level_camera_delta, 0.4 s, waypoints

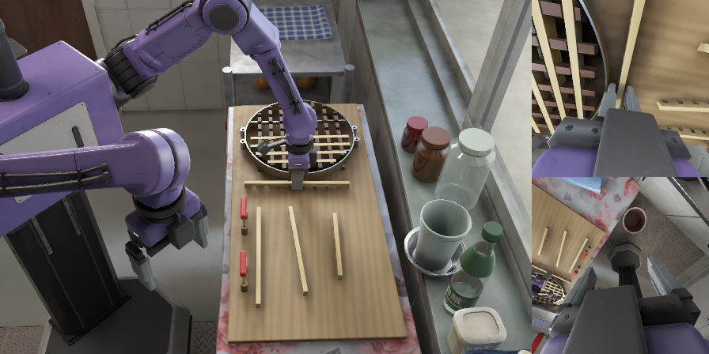R -146 683 476, 0 100 0, -69 0 -73, 94. L 73 1036 966, 1 100 0, -2 0 -100, 19. Base. Camera 1074, -1 73 69, 100 1 0

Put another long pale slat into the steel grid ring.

R500500499500500500500 L500499500500500500481 B500500500
